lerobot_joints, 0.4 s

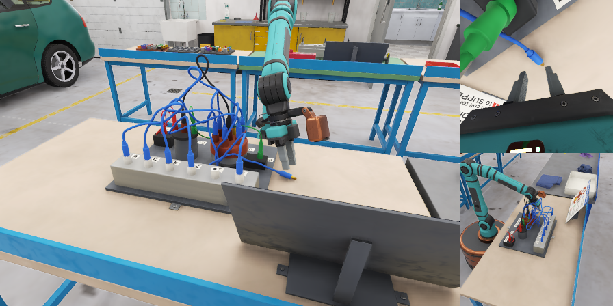R joints -10 -8 121 21 52 -75, 586 153 44, 22 32 -92, -95 30 -12, 35. Base. Camera 1303 220 485, -81 -29 -50, -34 94 0
{"j1.pos": -9.6, "j2.pos": -8.3, "j3.pos": 121.4, "j4.pos": 20.9, "j5.pos": 52.3, "j6.pos": -74.9, "grip.pos": 31, "forward.pos": 0.0, "left.pos": 0.0, "turn_left.pos": 0.0}

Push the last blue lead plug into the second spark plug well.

{"j1.pos": -8.7, "j2.pos": -7.1, "j3.pos": 123.9, "j4.pos": 23.0, "j5.pos": 49.3, "j6.pos": -78.9, "grip.pos": 31, "forward.pos": 0.0, "left.pos": 0.1, "turn_left.pos": 0.0}
